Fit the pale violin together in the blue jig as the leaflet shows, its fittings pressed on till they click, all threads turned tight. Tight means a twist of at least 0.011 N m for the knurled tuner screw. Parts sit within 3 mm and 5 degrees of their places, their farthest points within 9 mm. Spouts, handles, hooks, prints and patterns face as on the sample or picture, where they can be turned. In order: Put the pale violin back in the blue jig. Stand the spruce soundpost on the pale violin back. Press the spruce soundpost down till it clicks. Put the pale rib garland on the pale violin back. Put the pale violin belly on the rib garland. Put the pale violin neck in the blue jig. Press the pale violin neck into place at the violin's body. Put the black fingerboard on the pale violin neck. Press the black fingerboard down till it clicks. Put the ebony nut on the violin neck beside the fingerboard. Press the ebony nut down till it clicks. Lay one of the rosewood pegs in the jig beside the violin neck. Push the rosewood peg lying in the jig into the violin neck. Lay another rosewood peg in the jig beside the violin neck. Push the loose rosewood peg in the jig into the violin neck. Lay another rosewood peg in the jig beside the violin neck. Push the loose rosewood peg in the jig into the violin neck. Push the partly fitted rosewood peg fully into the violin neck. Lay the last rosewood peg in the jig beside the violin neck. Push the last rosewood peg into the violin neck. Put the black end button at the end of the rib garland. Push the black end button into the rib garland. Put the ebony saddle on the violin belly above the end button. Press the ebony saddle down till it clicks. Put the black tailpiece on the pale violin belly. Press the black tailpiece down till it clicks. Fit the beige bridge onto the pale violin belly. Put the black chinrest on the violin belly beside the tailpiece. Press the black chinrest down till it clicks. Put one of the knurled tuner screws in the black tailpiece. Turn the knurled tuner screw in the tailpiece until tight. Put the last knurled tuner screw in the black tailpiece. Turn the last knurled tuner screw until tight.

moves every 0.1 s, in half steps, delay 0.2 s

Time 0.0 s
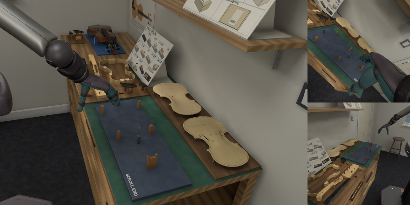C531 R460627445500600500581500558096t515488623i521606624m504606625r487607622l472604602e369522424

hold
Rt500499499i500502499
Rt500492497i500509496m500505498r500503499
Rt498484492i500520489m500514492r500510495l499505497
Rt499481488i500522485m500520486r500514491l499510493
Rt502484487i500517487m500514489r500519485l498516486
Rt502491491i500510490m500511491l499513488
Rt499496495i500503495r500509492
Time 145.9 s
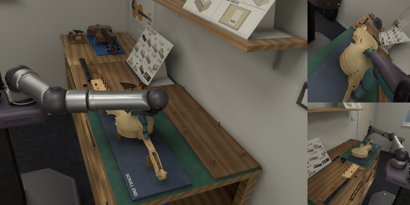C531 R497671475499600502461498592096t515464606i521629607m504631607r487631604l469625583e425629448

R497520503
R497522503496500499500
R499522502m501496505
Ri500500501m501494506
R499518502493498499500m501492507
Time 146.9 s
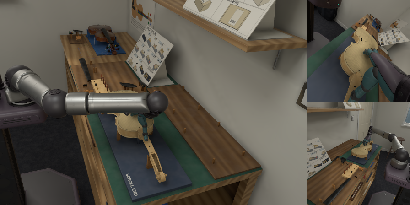C531 R497672475499600505462495592096t515463606i521631606m504635605r487631604l469625583e425631448

Rm502486509
Rm502485509
R499514502m502484509
R499508502487500497500
R499498502t500501501m502483509
R500490500m501483509
R498480499491500498500m501483509
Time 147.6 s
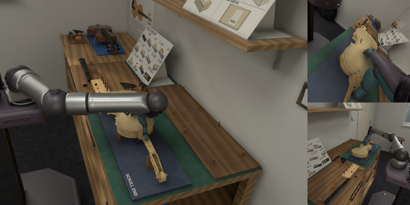C531 R497672475499600505462495592096t515464606i521629607m504633607r487631604l469625583e425631448

R500468497496500499500
R498454496500504500500t500499499i499501499m500489504
R500438497502512501500m500499500
R499440494502524501500m499510495
R500456490500536500500m499513494
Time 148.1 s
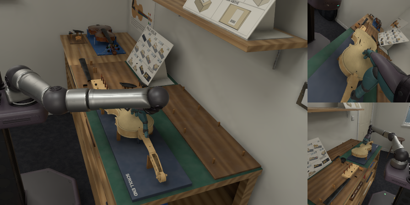C531 R497667475499600503463496593096t515464606i521629608m505616615r487631604l469625583e425627449

R502472488500544500500m499510495e464494468
R503480487500548500500
R504484488500550500500
R503484487497552500500
R503484487497552500500
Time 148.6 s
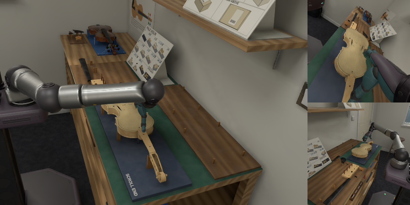C531 R498659473499600504488496599096t515463606i521629607m504630609r487631604l469625583e419624444

R503484487498550499500
R503486487500550500500
R504486485500550500500
R503486487500550500500e455484476
R503486487498550499500e458482479
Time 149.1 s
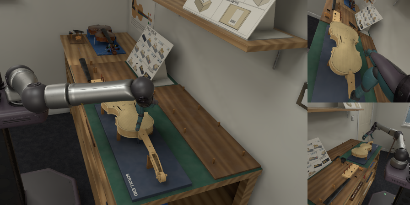C531 R499656470500600503523497597096t515463606i521629607m504630609r487631604l469625583e409620438

R503484487498550499500
R503484487498550499500
R503486487500550500500
R504484488500550500500
R504486488499552502500
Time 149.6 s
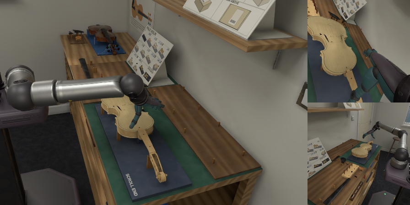C531 R501654467500600502555498584096t515463606i521629607m504630609r487631604l469625583e401615435

R504486488497552500500e466460501
R503486487497550500500
R504486485498550499500
R503486487498546499500
R503486490498542499500
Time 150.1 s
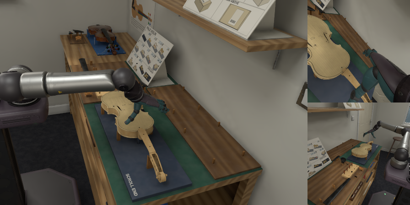C531 R502651464500600501581500559096t515463606i521629607m504630609r487631604l469625583e394607435

R501490493498530499500
hold
hold
R499498502500502500500
hold
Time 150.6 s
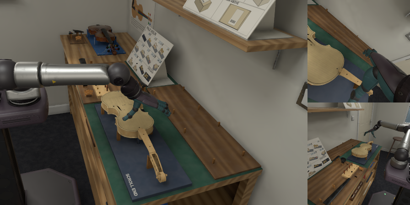C531 R503650462500600500592500539096t515463606i521629607m504630609r487631604l469625583e391600437

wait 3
Rt500503504i501496505m500498502r500496502
Rt503510510i502490510m501492507r499472510l501488512
Rt501518514i503483514m502483513r500427498l504454522
Rt501520512i502482511m502482512r502420470l508423501
Ri501485507m501484509r504447453l508431465
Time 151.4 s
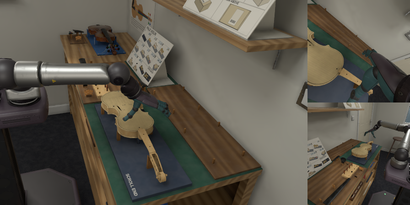C531 R503650462500600500592500539096t516470613i522623614m504625614r487610612l470617592e391600437

Rt500508503l506465457
Rt499503501l501493474
Rr500499496l500500492
hold
Rl501500498e500482510
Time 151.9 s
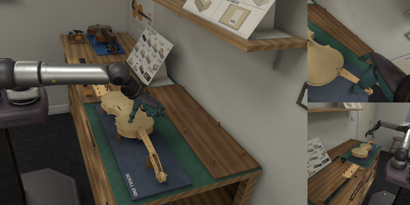C531 R503650462500600500592500539096t516488623i523601626m506606625r490540568l478539562e391600437

Re498460524
Re500440538
Re500432548
Re503430554
Re505434555
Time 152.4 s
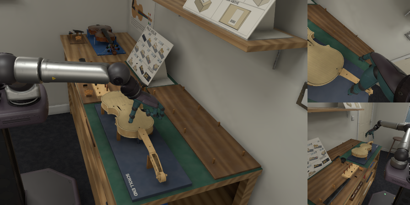C531 R503650462500600500592500539096t515488623i523601626m506606625r490540566l479539559e391593442

Re508440557
Re510444557
Re512450558
Re514454560
Re516458559
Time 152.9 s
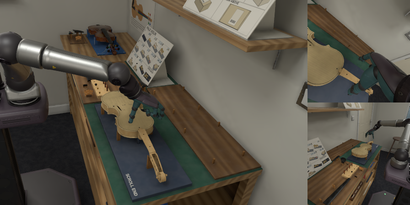C531 R503650462500600500592500539096t515488623i523601626m506606625r490540566l479539559e392581453

Re518462561
Re519466559
Re519470559
Re522472559
Re522476559
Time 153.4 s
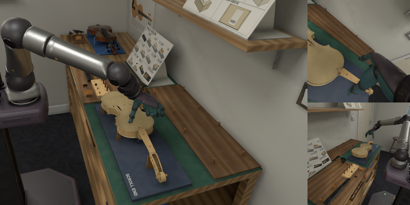C531 R503650462500600500592500539096t515488623i523601626m506606625r490540566l479539559e396573465

Re523480557
R497498500e525482556
Re526486557
Re526488557
Re526492557
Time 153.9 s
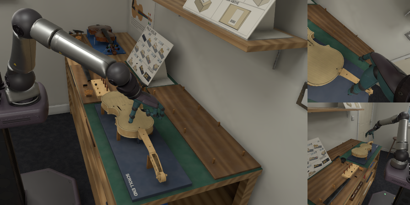C531 R503650462500600500592500539096t515488623i523601626m506606625r490540566l479539559e400569477

Re527494555
Re530496555
Re530500555
Rt500502501i500502500m500498500e532502556
R494498508t500517502i500491500m500488500
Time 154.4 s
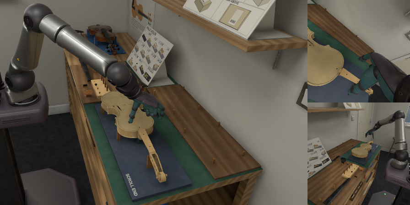C531 R503650462500600500592500539096t515488623i523601626m506606625r490540566l479539559e406568488

R488498518m500488500e506494538
R474498538t500512500i500490499m500488500
R461498561502500501500t500508499i500491499m501488500
R448500587t500511500i500489500m501488500
R436500608t500511500i500488500m500488500
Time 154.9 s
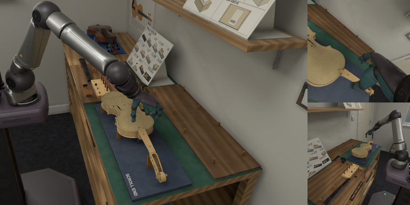C531 R501650466500600500592500539071t515505625i523590625m506591625r490540566l479539559e406566496

R429502623502500501500t500504500i500495500m500495500
R426502628t500502500i500496500m500495500
R424502629502500501500t500499500i500499500m500499500
R423502631t501514498i500492499m500493498r500501498l500500499
R422502629503500503500t500501500i500499500m500499500r500501500l500500501
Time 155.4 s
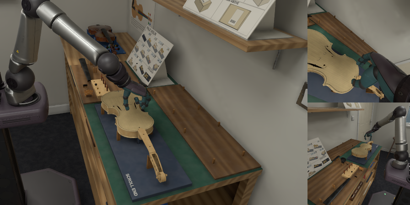C531 R488650488500600501592500539048t515515625i523578625m506578625r490540566l479539559e390558505

R422502629t501515497i500492499m500492498r500500499l500500499
R424502629t499496501i500503501m500502501r500500501l500500501
R424502629503500500500
R424502629503500500500t499492501
R423502628i500501500
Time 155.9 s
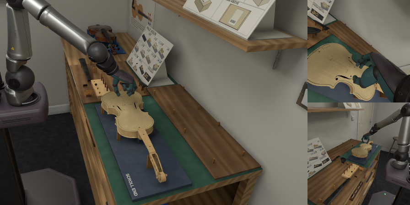C531 R474651514499600502592500539036t515523624i523574625m506574625r490540566l479539559e373554510

R424502629503500503500
R424502629
R426502628
R426500628503500500500
R424500629504500501500
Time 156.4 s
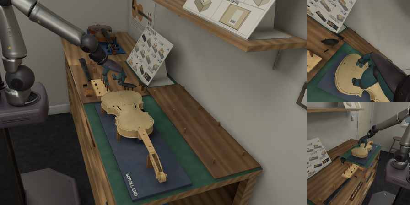C531 R459651540498600504592500539043t515518624i523576626m506576625r490540566l478539560e361554509

R424500629
R424502629
R426502628
R426502628504502501500
R426502630
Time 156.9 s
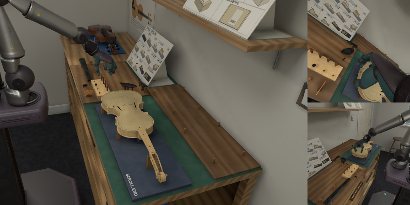C531 R444652566497600505592500539044t515518624i523576626m506576625r490540566l478539560e359554508

R426502630
R426502630504500501500
R427500629
R426500628504500501500
R426502628
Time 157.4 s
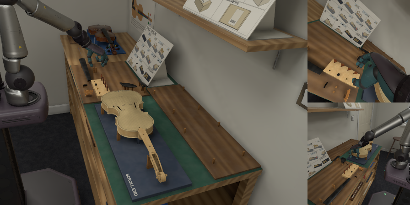C531 R429653592497600506592500539044t515518624i523576626m506576625r490540566l478539560e369554512

R424504629504500501500
R427514626
R428530622504500501500
R434554611
R442582597e552550617
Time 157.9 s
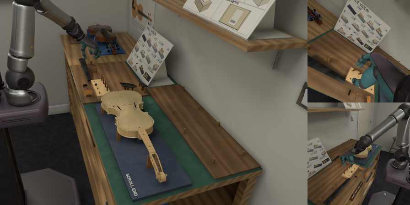C531 R415654618496600508592500539044t515518624i523576626m506576625r490540566l478539560e383558527

R454598576
R466604555
R477592535503500500500
R482570522
R488546511
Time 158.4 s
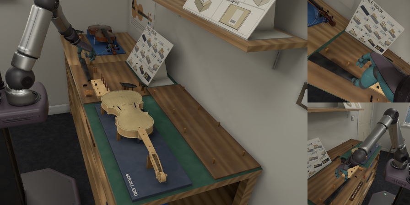C531 R405671636496600509592500539044t515518624i523576626m506576625r490540566l478539560e391568548

hold
hold
hold
hold
hold
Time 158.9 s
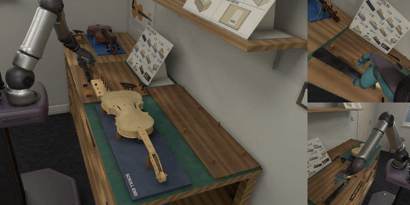C531 R403679638496599510592500539044t515518624i523576626m506576625r490540566l478539560e391570553

hold
hold
hold
R501496496
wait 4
R498508496
R497516497
R497528497
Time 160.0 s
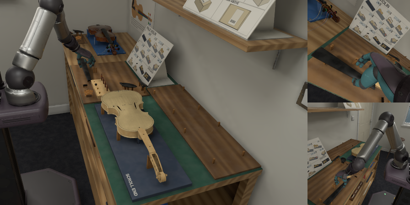C531 R404679638496599510592500539044t515518624i523576626m506576625r490540566l478539560e391570553

R497534500
R497534500
R497530500501500498500
hold
hold
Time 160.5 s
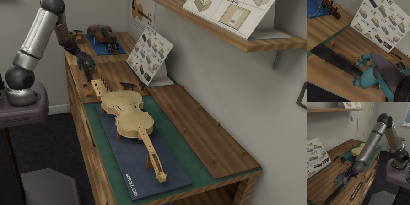C531 R403685638496599510592500539044t515518624i523576626m506576625r490540566l478539560e392573557

R500502497
hold
hold
Rt500506500i500494500m500495500
hold
Rt500505500i500494500m500495500
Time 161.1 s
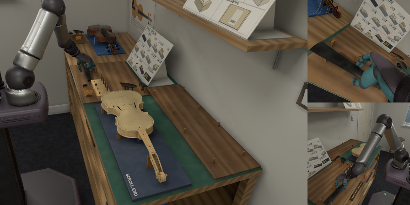C531 R403686638497599510592499539043t515518624i523576626m506576625r490540566l478539560e392573557

Rt500504500i500494500m500495500
Rt500504500i500494500m500495500
Rt500499500i500499499m500495500
Rm500495500
Rt501506499i500495499m500499499r500500499l500500499
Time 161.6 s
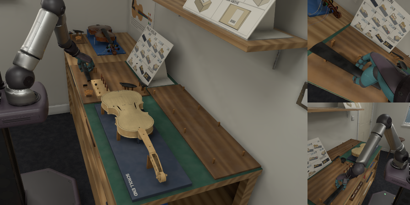C531 R403686638497599510592499539029t515524625i524568626m506568625r490540566l478539560e392573557

Rt501514497i499492499m500497498r500500497l501500498
Rt502520495i499490498m499495497l501500497
Ri499490497m499493497r500500497
Rr500500497l501500497
Rm500493498r500500497
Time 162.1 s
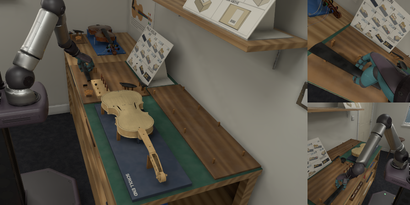C531 R403686638497599510592499539027t515525624i524566626m506567625r490540564l479539557e392573557

Rr500500497l501501498
Rr500500497l500500498
hold
Rr500501497l500500498
R498492499
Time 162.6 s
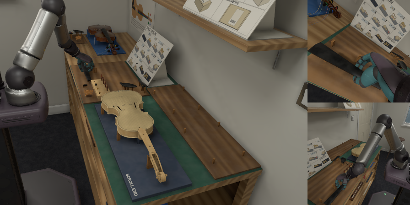C531 R403686638497599510592499539027t515525624i524566625m506566625r490540559l479539554e392573557

R498480499
R501458496r499501499l500501499
R504432488e499472456
R512408476
R520388459m500494498r500502499l500501499
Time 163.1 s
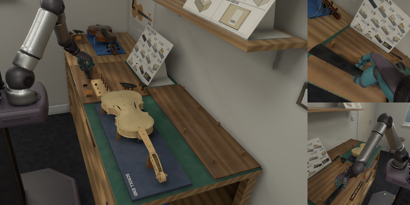C531 R404681638497599510592499539027t515525624i524566625m506566625r490542557l479540552e391571554

R528380446
R535378434
R543388421
R551404405
R559430391
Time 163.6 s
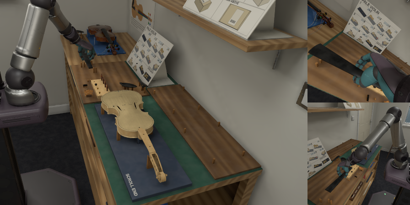C531 R409659628497599510592499539027t515525624i524566625m507566625r490543556l478541551e386560534

R564456382
R569476376
R572488373
R573494371
R574498370
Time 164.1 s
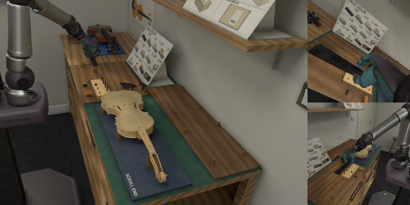C531 R422649605497599510592499539027t515525624i524566625m507566625r490543556l478541551e372554515

R571498370500500500500i498489497l500501500
R573498368
R574498370
R574498370
R573498371
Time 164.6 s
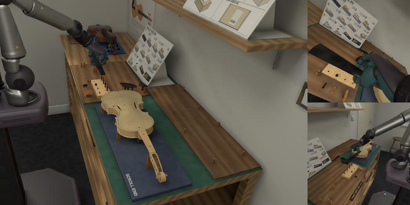C531 R437649580496599510592500539027t515525624i524566625m507566625r490543556l478542551e359554508

R571498370
R571498370
R573498371
R574498370
R574498370
